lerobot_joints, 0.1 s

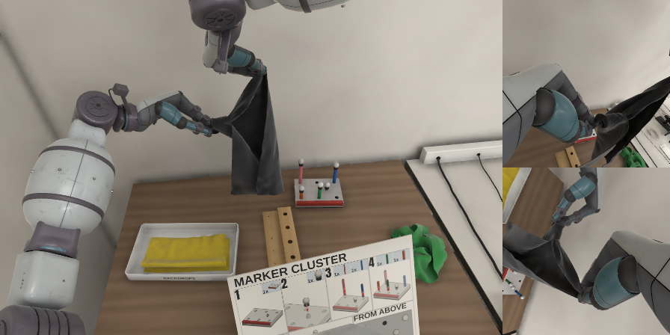R joints 145 6 -116 92 86 -76 21, 711 89 582, 27 -71 -65, 73 60 -34, 0, tips 20 47 154, 25 63 155, 6 58 153. L joints 66 46 -34 83 112 -69 15, 757 206 434, -36 -78 -51, -91 41 0, 0, tips 16 -47 154, 27 -61 154, 6 -60 155. Torso joints 531. Base. Camera 28 240 931, 73 -14 -66, -24 -97 -6
{"right_j1.pos": 145.3, "right_j2.pos": 5.6, "right_j3.pos": -115.8, "right_j4.pos": 92.0, "right_j5.pos": 86.3, "right_j6.pos": -76.1, "right_j7.pos": 20.6, "right_grip.pos": 0, "right_thumb_x.pos": 19.9, "right_thumb_y.pos": 47.0, "right_thumb_z.pos": 154.2, "right_index_x.pos": 25.5, "right_index_y.pos": 63.2, "right_index_z.pos": 154.7, "right_middle_x.pos": 6.3, "right_middle_y.pos": 58.2, "right_middle_z.pos": 153.1, "left_j1.pos": 66.3, "left_j2.pos": 45.6, "left_j3.pos": -33.7, "left_j4.pos": 82.7, "left_j5.pos": 112.2, "left_j6.pos": -69.2, "left_j7.pos": 14.8, "left_grip.pos": 0, "left_thumb_x.pos": 16.0, "left_thumb_y.pos": -47.1, "left_thumb_z.pos": 153.6, "left_index_x.pos": 27.1, "left_index_y.pos": -60.9, "left_index_z.pos": 154.2, "left_middle_x.pos": 5.7, "left_middle_y.pos": -60.2, "left_middle_z.pos": 154.9, "t1.pos": 530.7, "forward.pos": 0.0, "left.pos": 0.0, "turn_left.pos": 0.0}

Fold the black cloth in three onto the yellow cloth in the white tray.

{"right_j1.pos": 145.3, "right_j2.pos": 5.5, "right_j3.pos": -115.8, "right_j4.pos": 92.0, "right_j5.pos": 86.4, "right_j6.pos": -76.2, "right_j7.pos": 20.6, "right_grip.pos": 0, "right_thumb_x.pos": 24.0, "right_thumb_y.pos": 74.8, "right_thumb_z.pos": 143.5, "right_index_x.pos": 28.9, "right_index_y.pos": 44.4, "right_index_z.pos": 146.7, "right_middle_x.pos": 7.0, "right_middle_y.pos": 52.6, "right_middle_z.pos": 149.9, "left_j1.pos": 66.3, "left_j2.pos": 45.6, "left_j3.pos": -33.7, "left_j4.pos": 82.7, "left_j5.pos": 112.2, "left_j6.pos": -69.3, "left_j7.pos": 14.8, "left_grip.pos": 0, "left_thumb_x.pos": 22.0, "left_thumb_y.pos": -53.1, "left_thumb_z.pos": 150.6, "left_index_x.pos": 29.1, "left_index_y.pos": -64.9, "left_index_z.pos": 154.1, "left_middle_x.pos": 5.7, "left_middle_y.pos": -69.2, "left_middle_z.pos": 153.9, "t1.pos": 530.7, "forward.pos": 0.0, "left.pos": -0.1, "turn_left.pos": 0.0}
